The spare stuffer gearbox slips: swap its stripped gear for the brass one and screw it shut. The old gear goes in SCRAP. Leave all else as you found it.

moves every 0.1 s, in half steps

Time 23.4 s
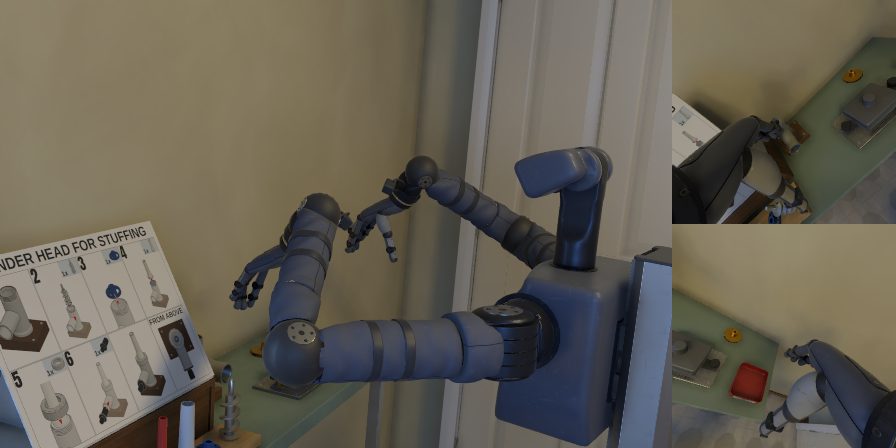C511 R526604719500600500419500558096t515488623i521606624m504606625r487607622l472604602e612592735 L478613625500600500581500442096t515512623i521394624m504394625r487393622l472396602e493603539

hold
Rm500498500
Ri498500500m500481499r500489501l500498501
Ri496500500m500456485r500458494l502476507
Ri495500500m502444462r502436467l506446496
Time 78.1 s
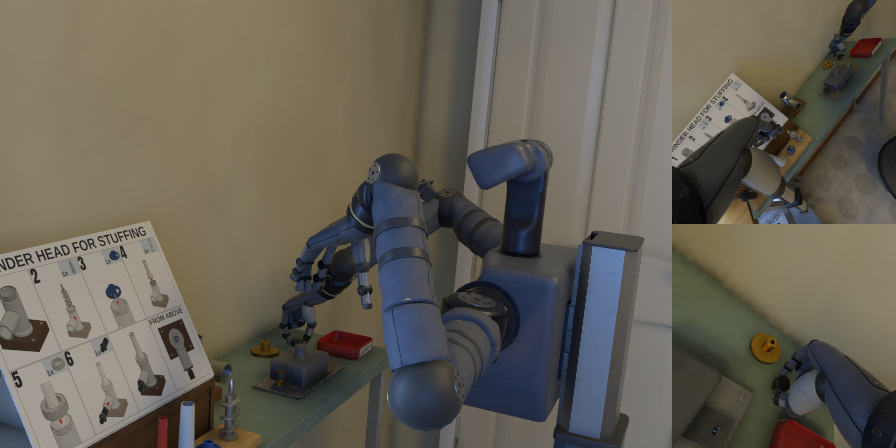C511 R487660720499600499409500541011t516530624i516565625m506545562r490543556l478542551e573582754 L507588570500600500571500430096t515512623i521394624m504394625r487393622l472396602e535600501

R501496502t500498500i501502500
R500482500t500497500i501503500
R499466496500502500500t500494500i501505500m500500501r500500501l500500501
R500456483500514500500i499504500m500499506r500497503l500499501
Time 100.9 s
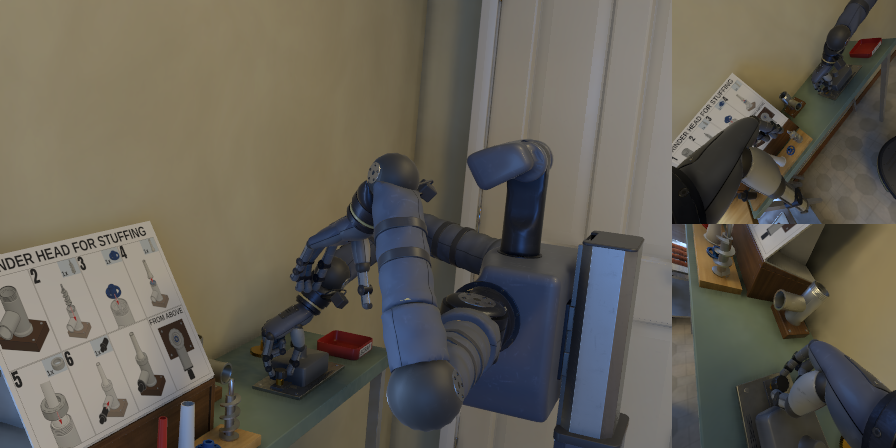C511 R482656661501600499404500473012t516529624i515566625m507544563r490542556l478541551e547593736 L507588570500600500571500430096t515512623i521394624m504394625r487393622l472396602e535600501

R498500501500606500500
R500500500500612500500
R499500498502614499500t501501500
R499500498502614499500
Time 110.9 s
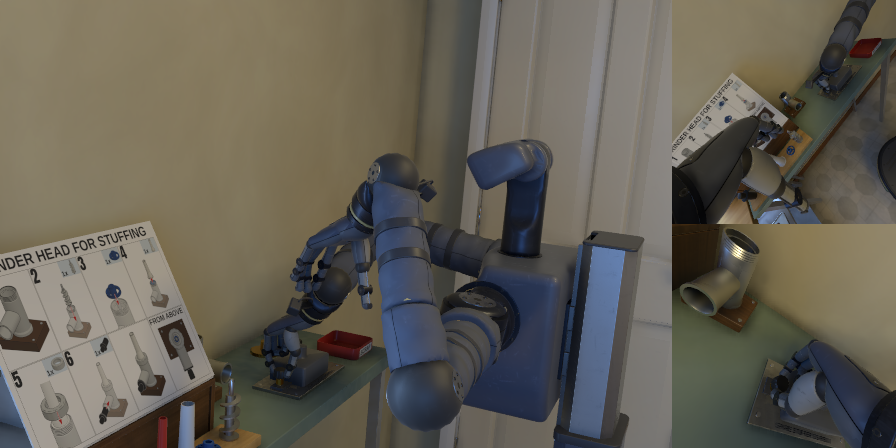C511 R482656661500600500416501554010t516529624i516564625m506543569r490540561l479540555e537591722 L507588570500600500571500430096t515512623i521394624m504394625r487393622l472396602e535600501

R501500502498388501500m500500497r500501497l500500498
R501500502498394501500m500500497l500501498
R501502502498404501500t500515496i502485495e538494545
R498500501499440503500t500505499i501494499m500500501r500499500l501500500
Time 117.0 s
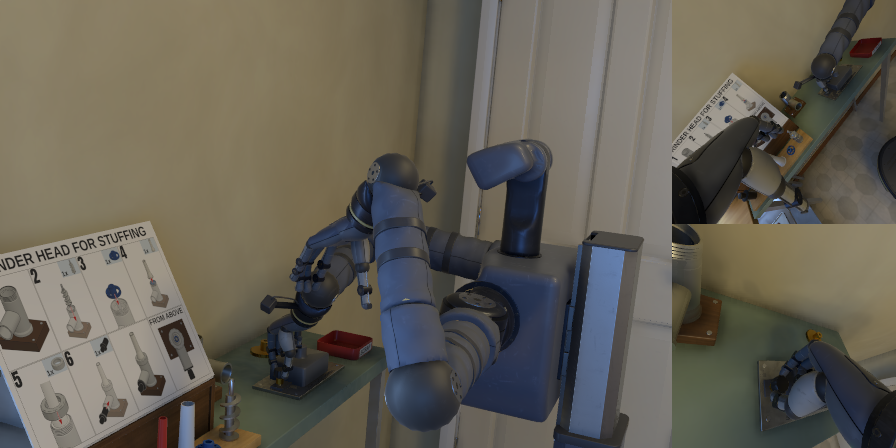C511 R482655661499600499453501588014t516526624i516566625m506544570r491540562l479539556e531593712 L507588570500600500572500430096t515512623i521394624m504394625r487393622l472396602e535600502

R501498497501562497500t499506499i500494499m500500504r500500503l500500503
R502500499502510499500t500514497i501487496m500500499r499501500l500501500
R501500502500450500500t502519495i503481494r500500497e514472531
R501500502500408500500l501501498 Le502500499
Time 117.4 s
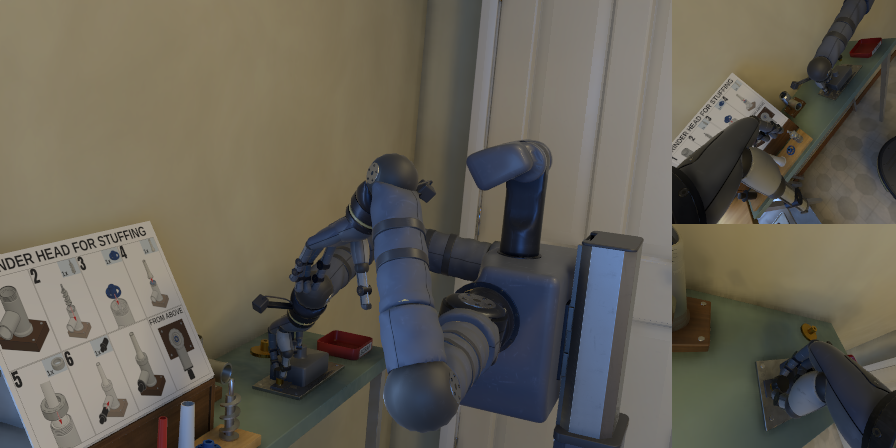C511 R482656661500600499447501585011t516529623i516565625m506544570r490541562l478540556e530594709 L507588570500600500571500430096t515512623i521394624m504394625r487393622l472396602e535600502

R501500502500390500500t501517495m500500497r500500497l501501498
R500500500500386500500m500500497r500500497l500501498
R500500500498386501500m500500497l500500498
R500500500498388501500m500500497r500501497l500500498
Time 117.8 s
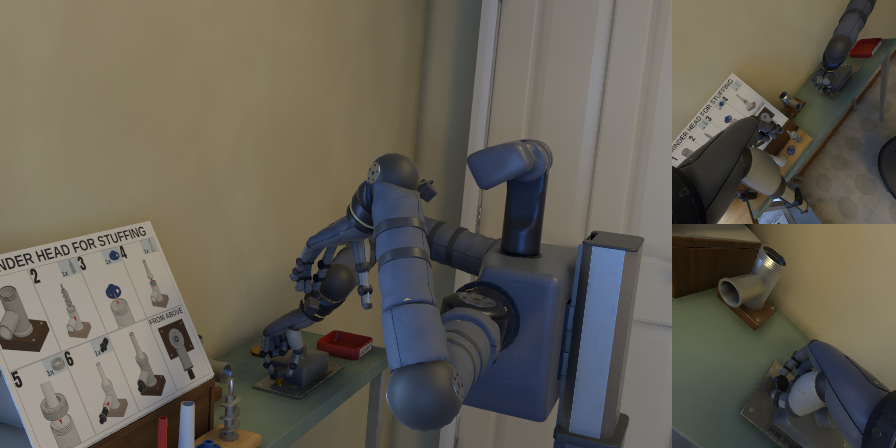C511 R482655661501600500402501518010t515529624i516565625m506544567r490540559l479541554e539590726 L507588570500600500571500430096t515512623i521394624m504394625r487393622l472396602e535600501

R501500502499392503500
R501500502498400501500m500500497r500501498l500501498e544498554
R500498500498432501500
R498494501t502517495m500501498r499501498l500501498
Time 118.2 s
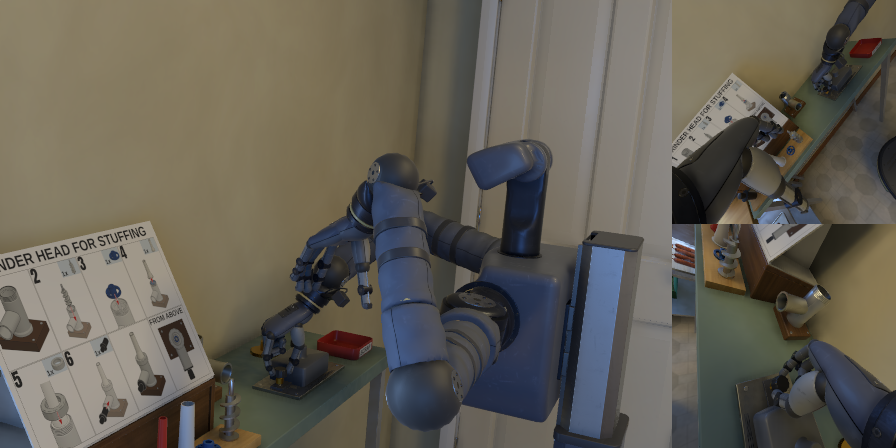C511 R482655661500600500408500460010t515529624i517565625m506544564r490541557l478542552e547590737 L507588570500600500572500430096t515512623i521394624m504394625r487393622l472396602e535600501

R500494500498494501500
hold
R500498500
hold
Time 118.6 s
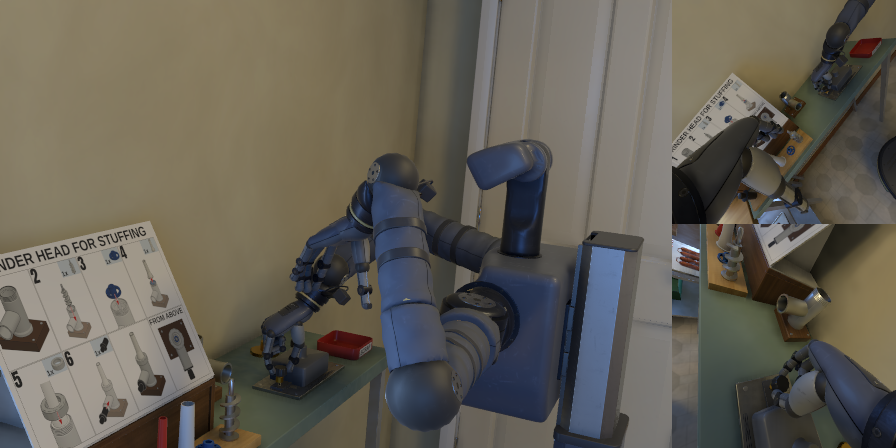C511 R482655661500600499409500459011t515529624i517565625m506545563r490542556l478542551e548590738 L507588570500600500572500430096t515512623i521394624m504394625r487393622l472396602e535600502

hold
R500494500
R500486500500502500500
R500476500500512500500
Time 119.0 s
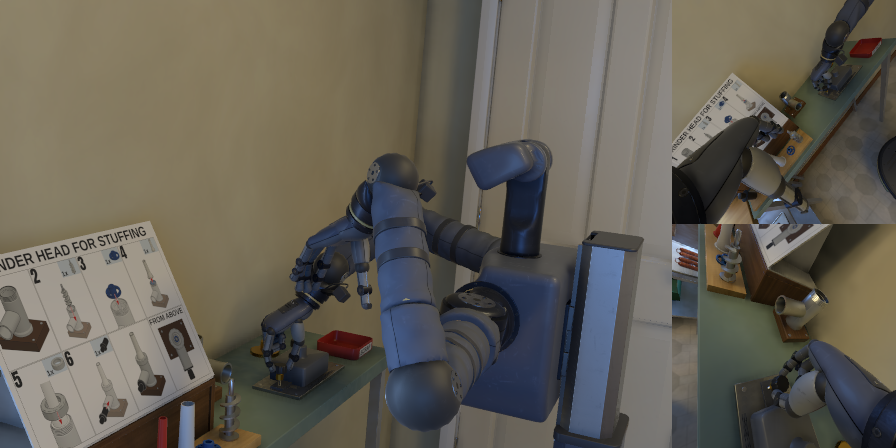C511 R482653661500600499408500461011t515529624i517565625m506545563r490542556l478542551e548589738 L507588570500600500571500430096t515512623i521394624m504394625r487393622l472396602e535600502

R499468498500524500500
R496474489500530500500t503517495r500501500
R489486476500532500500
R485504467500532500500
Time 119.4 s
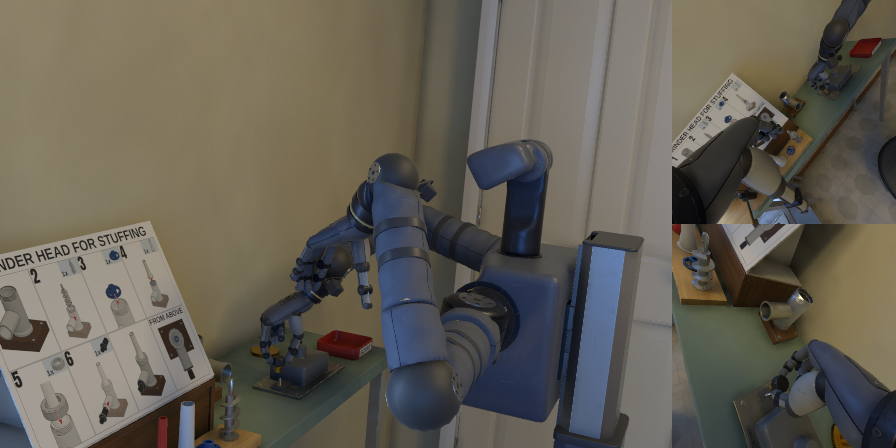C511 R480648658500600499402500482011t515529624i517565625m506545563r490543556l478542551e545586733 L507588570500600500572500430096t515512623i521394624m504394625r487393622l472396602e535600502

R484514463500532500500
R485520467502532499500
R487522471502532499500
R491522476500532500500
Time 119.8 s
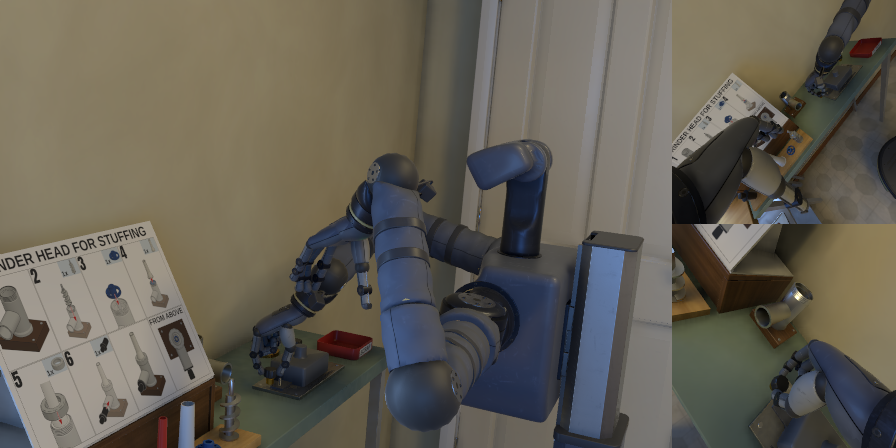C511 R477653651500600499400501506011t515529624i517565625m506545563r490543556l478542551e538587723 L507588570500600500572500430096t515512623i521394624m504394625r487393622l472396602e535600502

R492522479500532500500
R492520484501532502500
R494520485501532502500
R496518489500532500500
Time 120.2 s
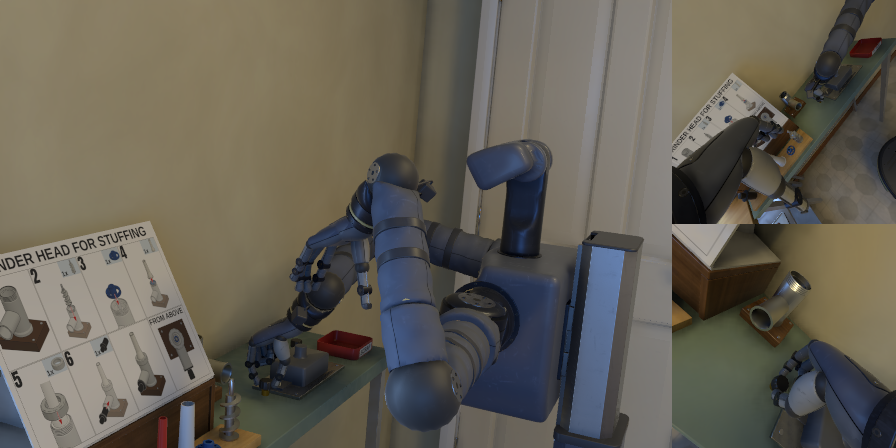C511 R476657647500600499404500529011t516529624i517565625m506545563r490543556l478542551e533589714 L507588570500600500571500430096t515512623i521394624m504394625r487393622l472396602e535600502

R498516494500532500500e484526470
R499512498500522500500e491532486
R500512500t503518494i501484495e494532496
Re498518501
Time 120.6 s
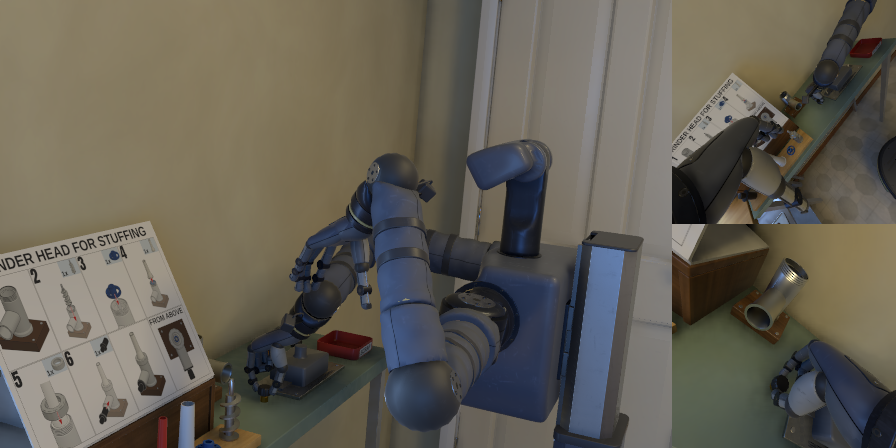C511 R475660646500600499409500541011t516529624i516565625m506545563r490543556l478542551e530595710 L507588570500600500572500430096t515512623i521394624m504394625r487393622l472396602e535600502

hold
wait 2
Rt502514496i503485496
R500500500t501506499i501494499
R500498500t500499500i500501500
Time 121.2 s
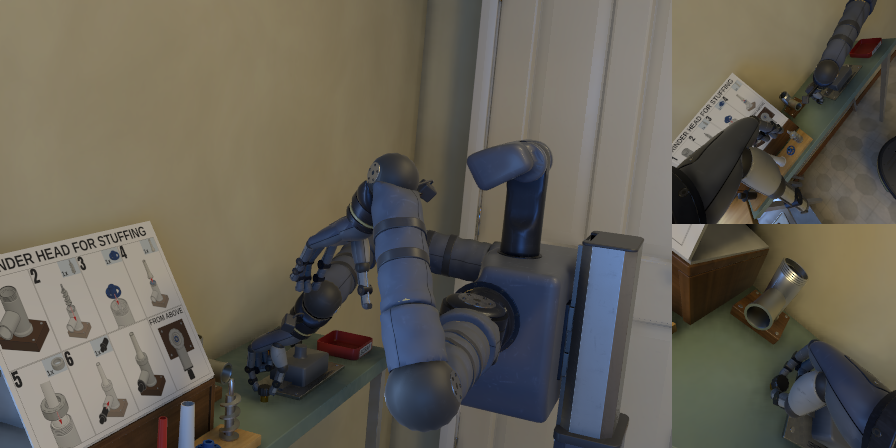C511 R476660647500600499409500541011t517529624i515566625m506545563r490543556l478542551e531595710 L507588570500600500571500430096t515512623i521394624m504394625r487393622l472396602e535600502

R500496500t500498500i500502500
R500482500t500497500i500503500
R501468504t500496500i500503500
R508456514t499494500i499504500m500499504r500499504l501498502
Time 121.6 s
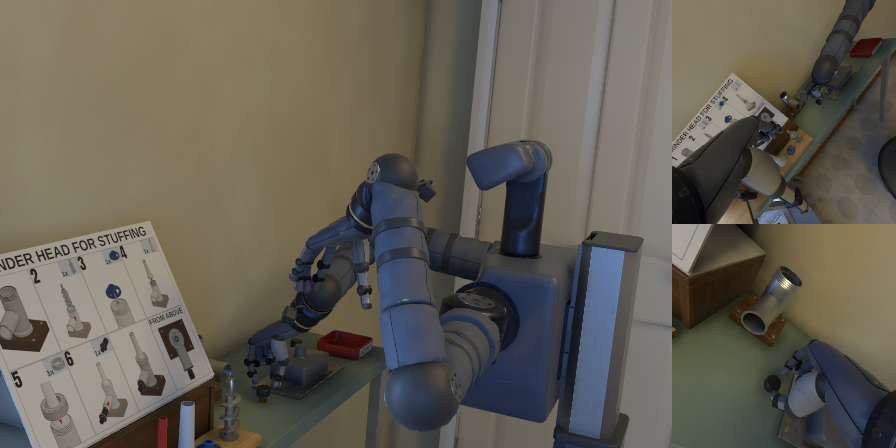C511 R476656647500600499409500541016t516526624i515569625m506545563r490543556l478542551e531593710 L507588570500600500572500430096t515512623i521394624m504394625r487393622l472396602e535600502

R516452530m500498507l500499502
R522454554i500503500m500499509r500498507l500499504
R531460572t499498501l500499503
R536466585m500501504r500500504l501497504
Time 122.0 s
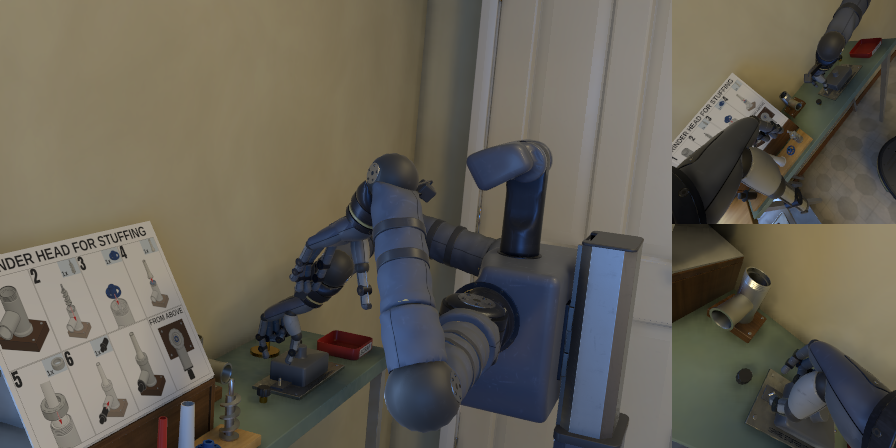C511 R481646659499600499409500541023t515521624i515573625m506543572r490541563l478540555e537587721 L507588570500600500571500430096t515512623i521394624m504394625r487393622l472396602e535600502

R539472588r500500502l501498503
R539480586m500500502r500500502l501499504
R536486578
R527492560m500500501r500500502
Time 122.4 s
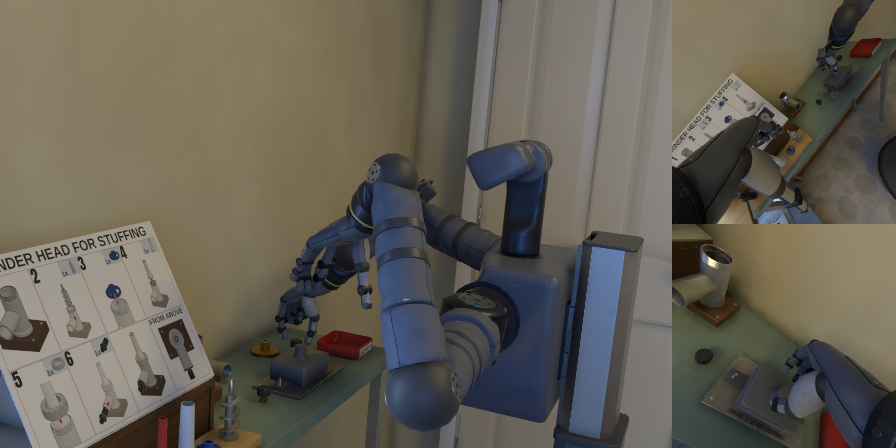C511 R489642677499600499409500541023t515520625i515573625m506543574r490541565l479538559e549585737 L507588570500600500571500430096t515512623i521394624m504394625r487393622l472396602e535600502

R518496542
R510500522
hold
hold
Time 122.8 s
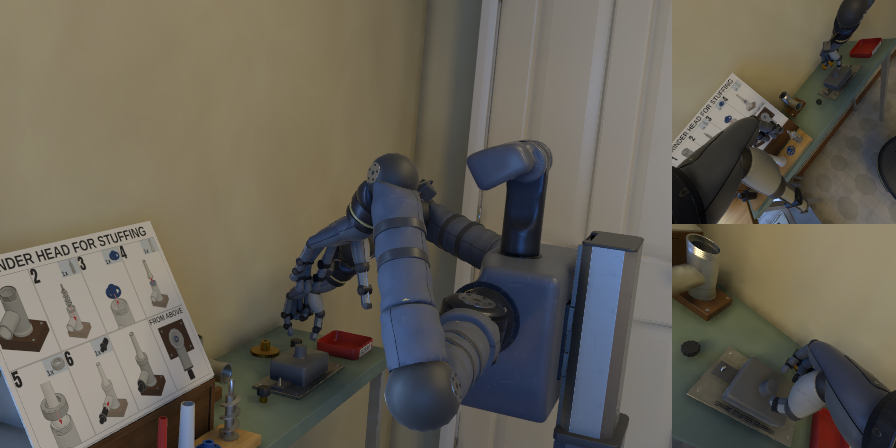C511 R491642681500600499409500541023t515520625i515573625m506543574r490541566l479539560e554585742 L507588570500600500572500430096t515512623i521394624m504394625r487393622l472396602e535600502

hold
R500512500
R499526498502500499500
R499534498
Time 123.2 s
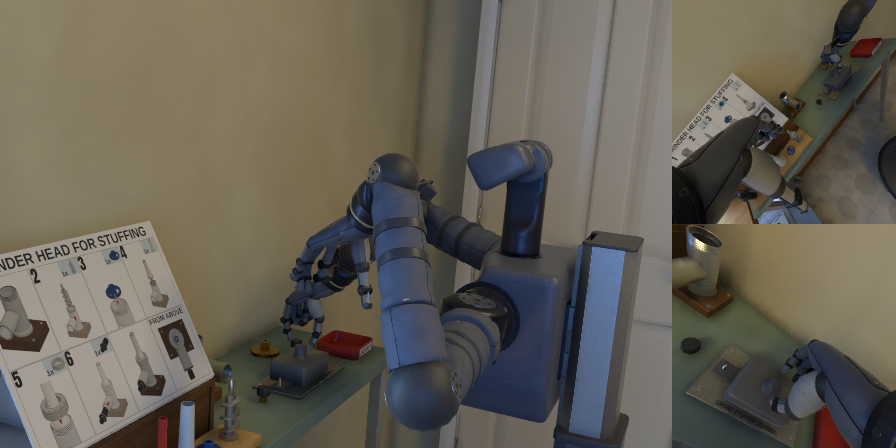C511 R491645681500600500409500541023t515520625i515573625m506543574r490541566l479539560e553586742 L507588570500600500572500430096t515512623i521394624m504394625r487393622l472396602e535600502

R500532500t500505500i500496500
R500526500t500506500
R500518500t500506500i500496500
Rt500505500i500496500
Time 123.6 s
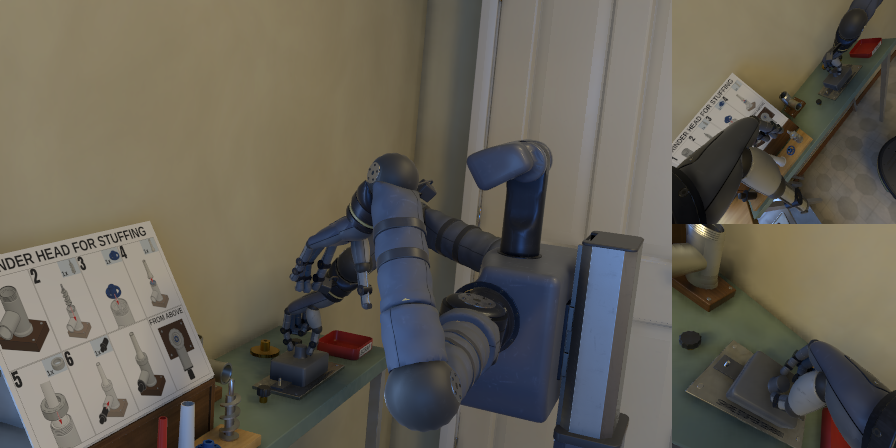C511 R491650681500600500409500541016t515526625i515570625m506543574r490541566l479539560e552589741 L507588570500600500571500430096t515512623i521394624m504394625r487393622l472396602e535600502

R502502499t500505500i500496500
Rt500505500i500495500
Rt500500499i500495500
Rt500502499i500499500
Rt501509498i501494498m500500499r500500499l500501499
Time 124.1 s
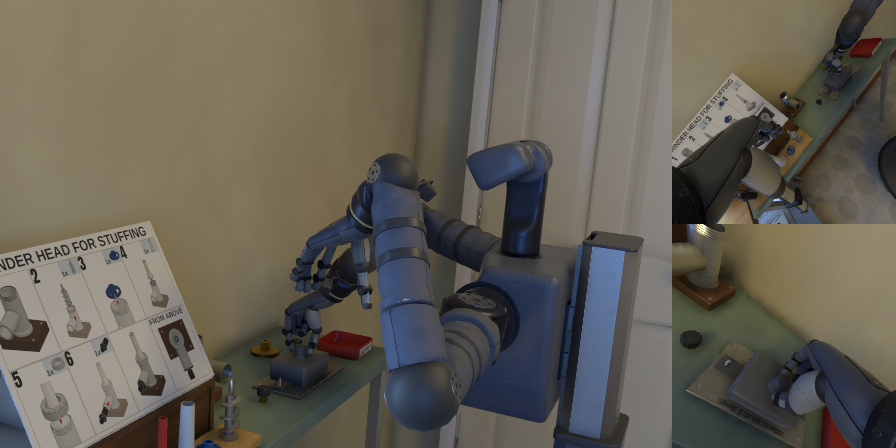C511 R491650681500600500409500541012t515528625i515566626m506543574r490541566l479539560e552589741 L507588570500600500571500430096t515512623i521394624m504394625r487393622l472396602e535600502

Rt501516496i502488496m500500497r500500497l500500498
Rt501519494i502484495l501500497
Rm500500497r500500497l501500497
Rt501517495m500500497r500500497
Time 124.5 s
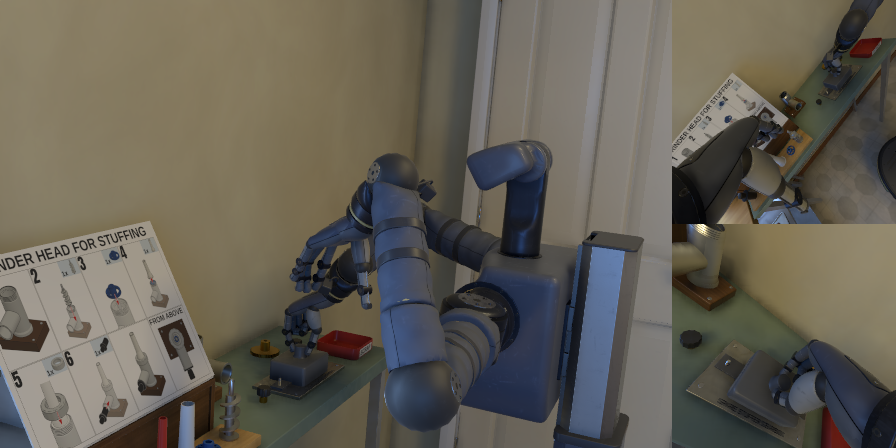C511 R491650681500600500409500541009t515531624i515566625m506543572r490541564l479539557e552589741 L507588570500600500572500430096t515512623i521394624m504394625r487393622l472396602e535600502

R500498500m500500497r500500497l501500497
R500486500m500500497r500500497
R500468500
R500446500m500500497r500501497l500501498
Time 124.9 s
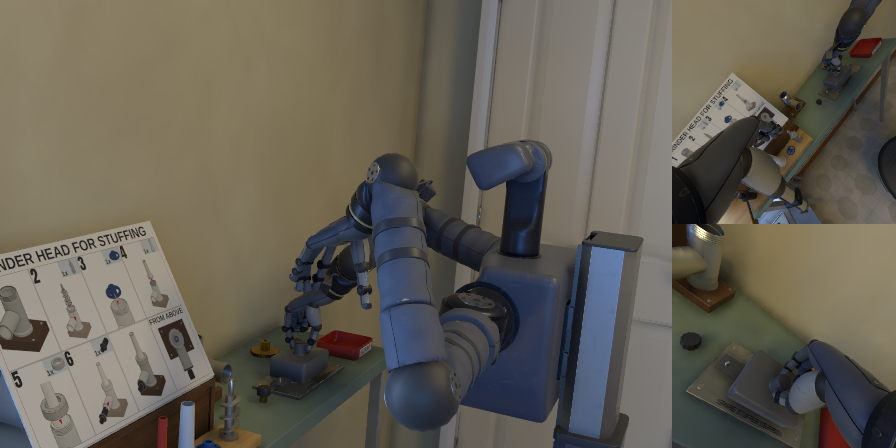C511 R491647681500600500409500541009t515531624i515566625m507543568r490540560l480539554e552588741 L507588570500600500572500430096t515512623i521394624m504394625r487393622l472396602e535600502

R496434500
R476442498m500500497r500501497
R452464499502502499500i503483495m500501497l500501499
R430492496
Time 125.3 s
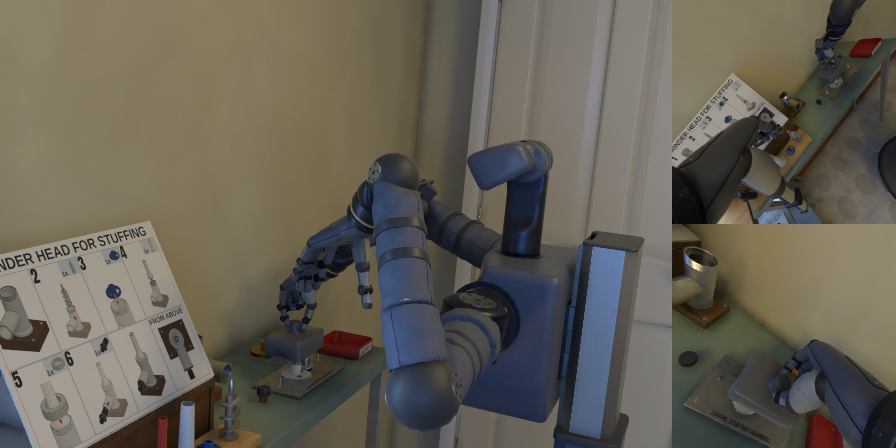C511 R486636680500600500409500541009t515531624i515566625m507544564r490541557l479540552e552583739 L507588570500600500571500430096t515512623i521394624m504394625r487393622l472396602e535600502

R419512496500500500500r499501499
R421526495m500501499l500501499
R430530496
R441530497
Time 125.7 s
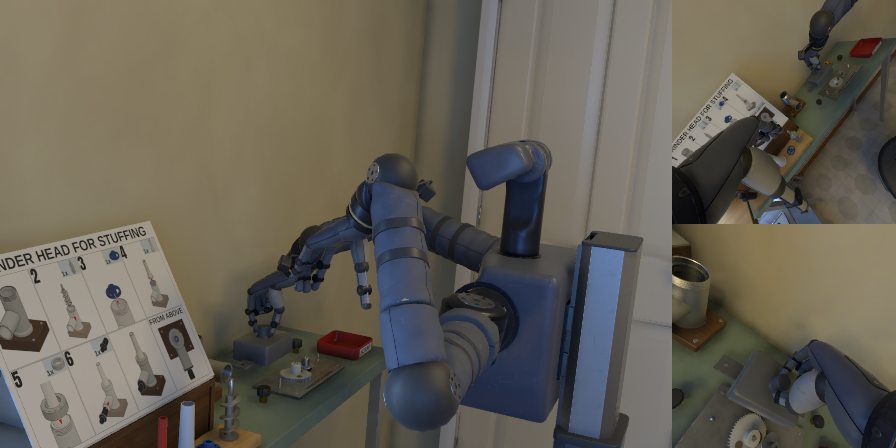C511 R469641680501600500409501541010t515531624i516566625m507545562r490542556l478541551e544587732 L507588570500600500572500430096t515512623i521394624m504394625r487393622l472396602e535600502

R450530498
R459532498
R470532499
R480528499
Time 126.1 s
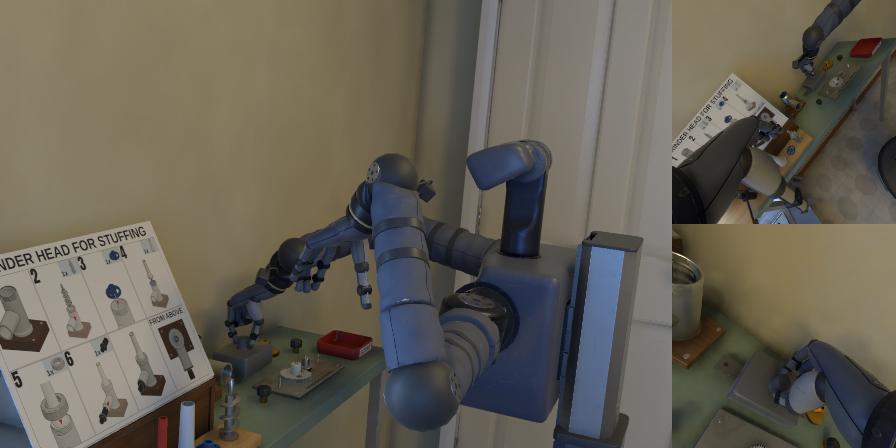C511 R460648679501600500409501541010t515531624i516566625m507545562r490542556l478542551e539591727 L507588570500600500571500430096t515512623i521394624m504394625r487393622l472396602e535600502

R489524500
R496516501
R500510500
hold
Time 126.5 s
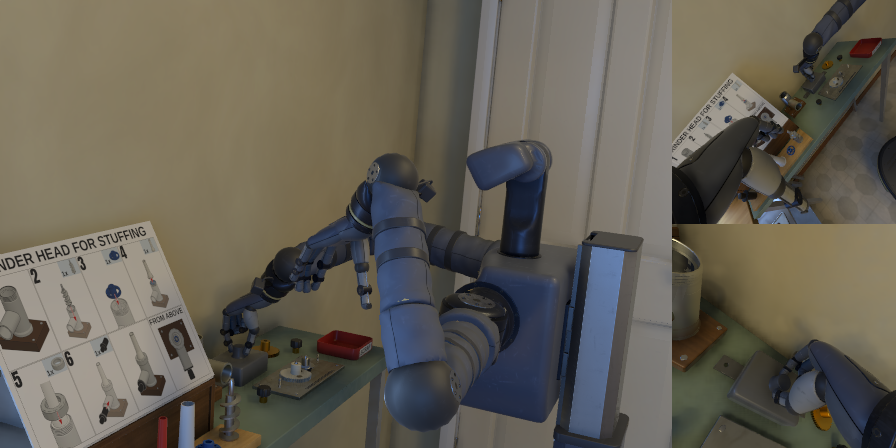C511 R459652679500600500409500541010t515531624i516566625m507545562r490542556l478542551e539594726 L507588570500600500571500430096t515512623i521394624m504394625r487393622l472396602e535600502

hold
Rt503516495i502484495r500501499
hold
R500502500t502512496i501488496
Rt500504499i500496499r500499500
R502500499t500499500i500501500
R502498499t500498500i501502500
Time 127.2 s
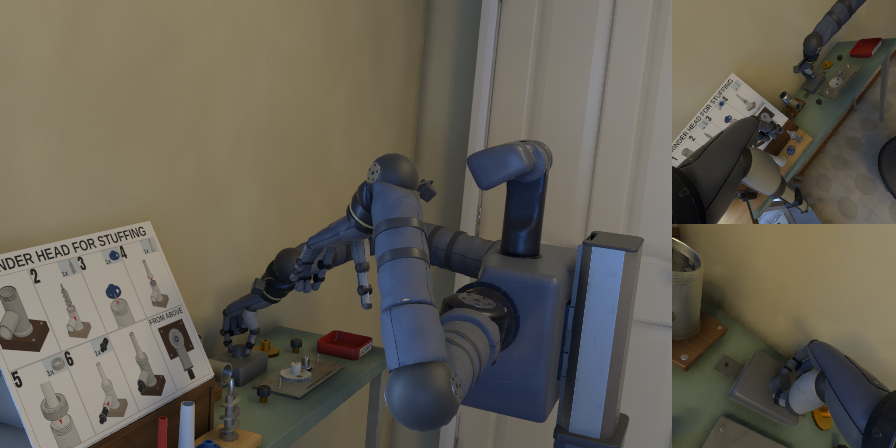C511 R459652679500600500409500541012t515530624i516567625m507545562r490542556l478542551e539594726 L507588570500600500572500430096t515512623i521394624m504394625r487393622l472396602e535600502

R500496500t500497500i501503500
R500492500t500496500i500503500
R500486500t500492500i499507500m500499505r500498503l501498502
R501478502i499504500m500498507r500499506l500498505
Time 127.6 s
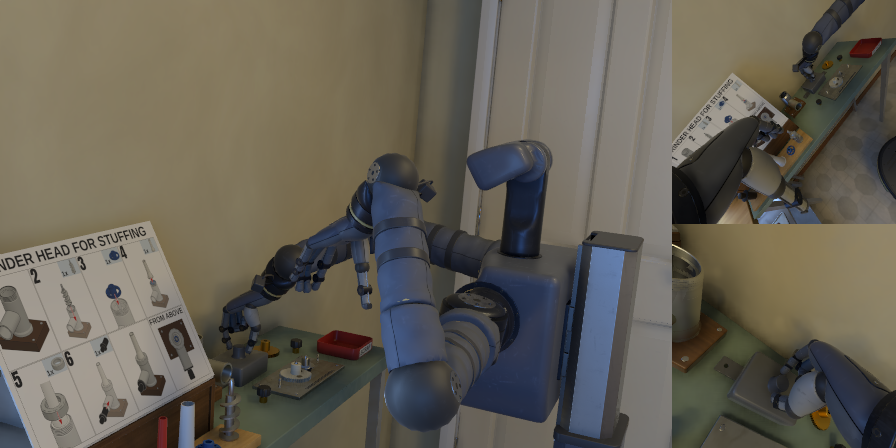C511 R459650679500600500409500541020t515524624i516573625m507544565r490541558l479540552e539593726 L507588570500600500572500430096t515512623i521394624m504394625r487393622l472396602e535600502

R505472502t500501500i499496500m500499511r500499510l500498508
R526468507t501507499i500495499r500500507
R554470512t501504500i500498500
R582486520t500503500i500498500
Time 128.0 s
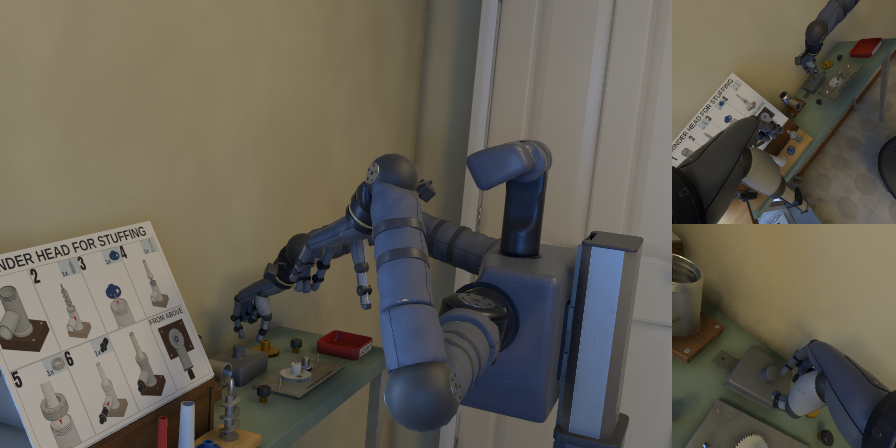C511 R466644681500600500409500541015t515527624i515570625m507544574r490540566l478539559e542589730 L507588570500600500571500430096t515512623i521394624m504394625r487393622l472396602e535600502

R601504524t501507499i501492499m500500498r500500499l501500499
R608518526t500501500i500499500m499500500r500500501l501500501
R603522523t500506499i500494499m500500499r500500499l501500499
R582520518t499495501i499503501m500500502r500500501l500500501
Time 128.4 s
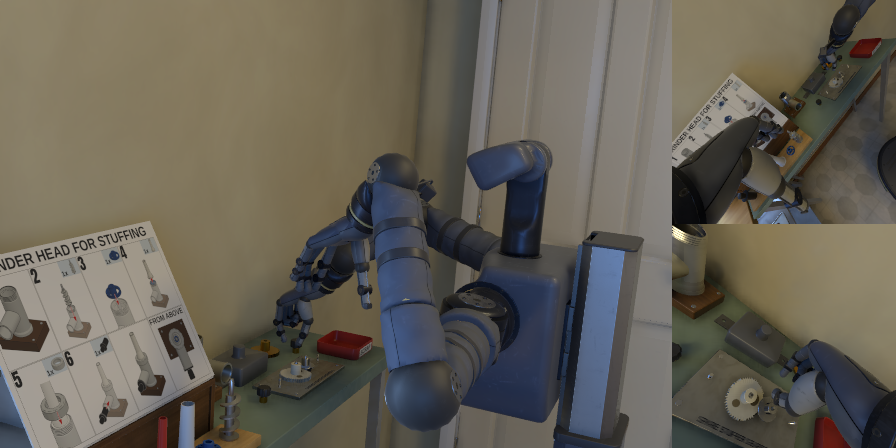C511 R488647686499600500409499541008t515531624i516565625m506544573r490540565l479539559e553589743 L507588570500600500571500430096t515512623i521394624m504394625r487393622l472396602e535600502

R556514513m500500501
R530508506
Rt500498500
hold
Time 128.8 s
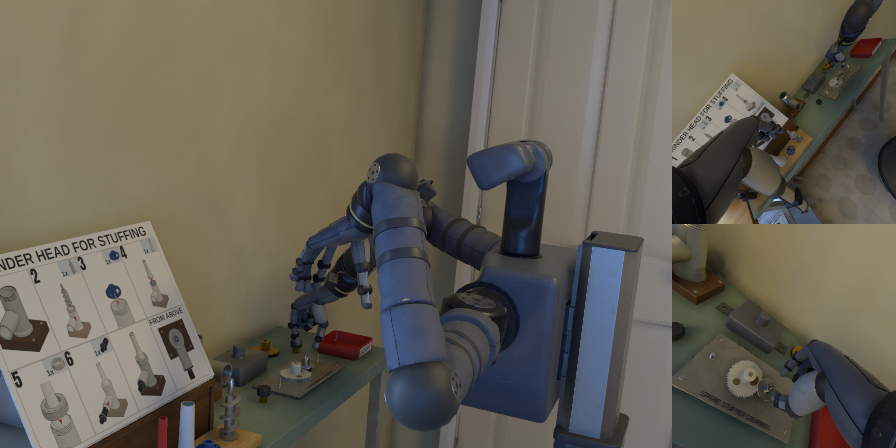C511 R494649687500600500409500541015t515526624i515567626m506544574r490540566l479539560e558589746 L507588570500600500572500430096t515512623i521394624m504394625r487393622l472396602e535600502

hold
R501514502
R501530502
R500536500
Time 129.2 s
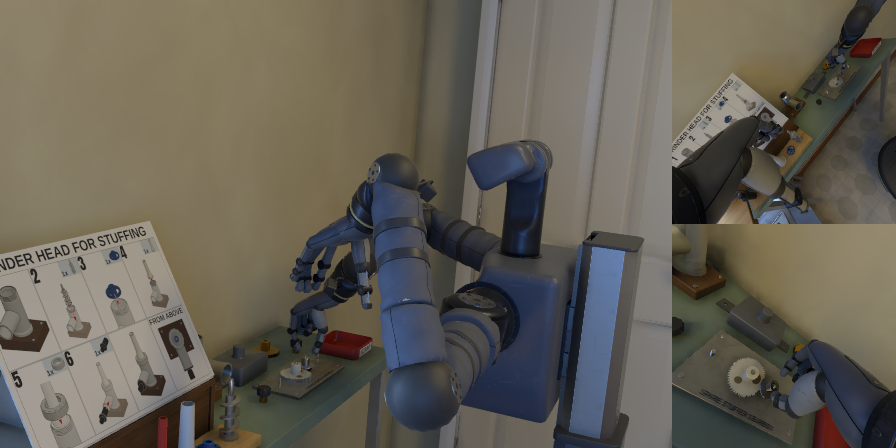C511 R494653687500600500409500541015t515526624i515567626m506544574r490540566l479539560e557591746 L507588570500600500571500430096t515512623i521394624m504394625r487393622l472396602e535600502

R500532500t500504500i500495500
R500524500t500505500
R500518500i500494500
Rt500504500i500494500
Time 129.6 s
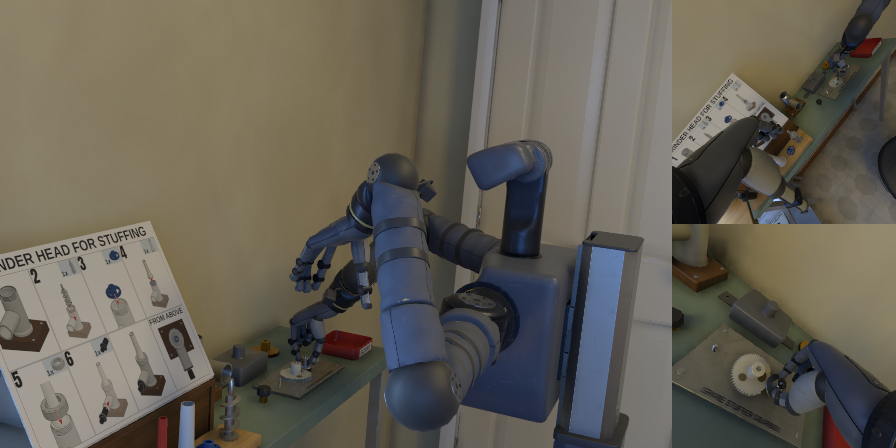C511 R494658687500600500409500541008t515530624i515562626m506544574r490540566l479539560e556594746 L507588570500600500571500430096t515512623i521394624m504394625r487393622l472396602e535600502

Rt500504500i501494500
Rt500502500i500496499
Rt501508498i502492497m500500498r500500498l500500499
Rt501513496i502487495m500500497r500500497l501500497
Rt502515494i503485494
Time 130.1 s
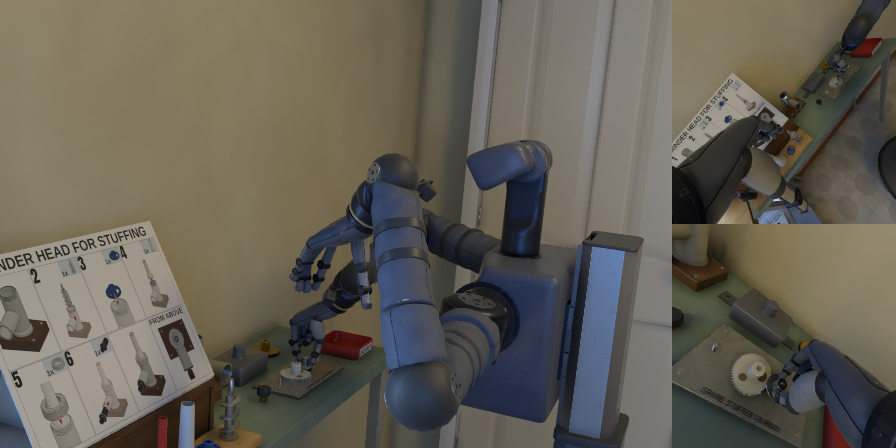C511 R494658687500600500409500541005t515532624i516559625m506544572r490540564l479539558e556594746 L507588570500600500571500430096t515512623i521394624m504394625r487393622l472396602e535600502

Rt501516495i502484495m500500497r500500497l501501497
Rt501510497i502490497m500500497r500500497l501500497
Rt501507498i501492498m500500497
Rm500500497r500500497l500500498
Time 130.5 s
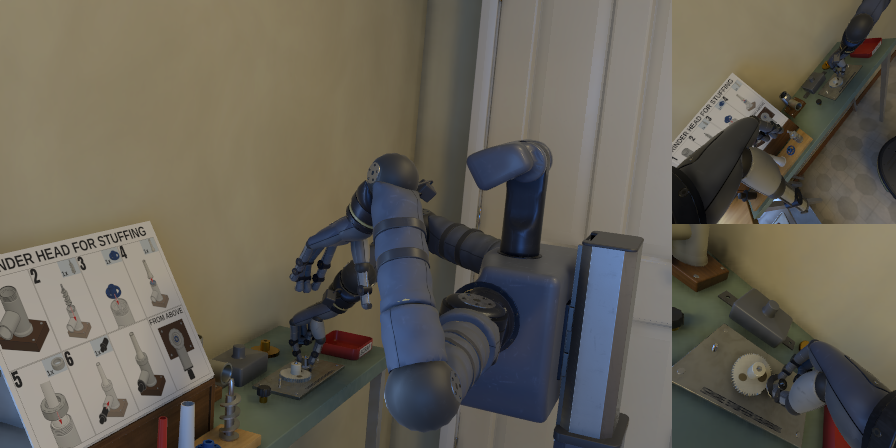C511 R494658687500600500409500541005t515532624i516559626m506544569r490540561l479539555e556594746 L507588570500600500572500430096t515512623i521394624m504394625r487393622l472396602e535600502

R501498502m500500497l500500498
R500486500m500500497r500501497l500501498
R500470500
R500448500t500508498m500500497l500501499
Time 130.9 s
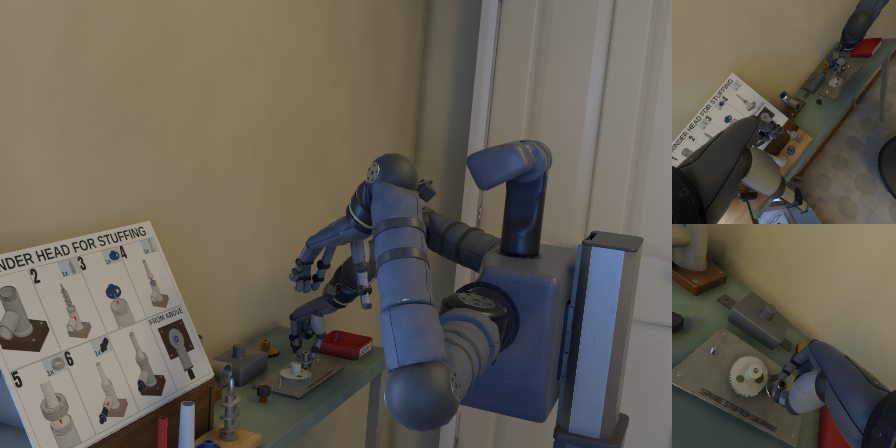C511 R493654687500600500409500541005t516532624i516559626m506544566r490541558l479540552e557593746 L507588570500600500572500430096t515512623i521394624m504394625r487393622l472396602e535600502

R500436496
R498446473t500509498i501491497m500501498r499501499l500501499
R494464445t501511497i501490496
R490486416t502513497i502488496r500501499l500501499
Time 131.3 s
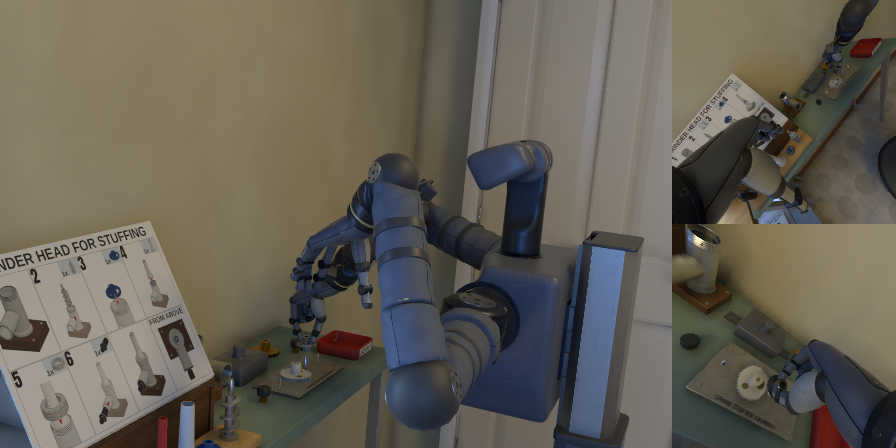C511 R493643679500600500409500541005t515532624i516559625m507545563r490542557l478541551e554587742 L507588570500600500571500430096t515512623i521394624m504394625r487393622l472396602e535600502

R487504398t502514496i502487496r500501499
R489518393t502516495i502485495
R492522398t502517494i503483493r500501499
R491524409i503483493
